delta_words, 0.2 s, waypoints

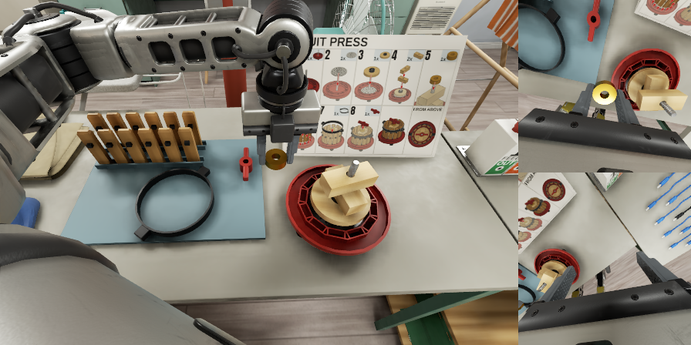R 472 227 276, 0 100 0, 90 0 -43, 110. L 30 337 304, 0 100 0, 100 0 5, 39. Base. Head 26 52. Camera 527, 0 78 62, 100 0 0

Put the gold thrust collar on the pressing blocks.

R right 0 tipaway 0 L right 60 up 20 near 4 tipaway 0 close 10 B500500500
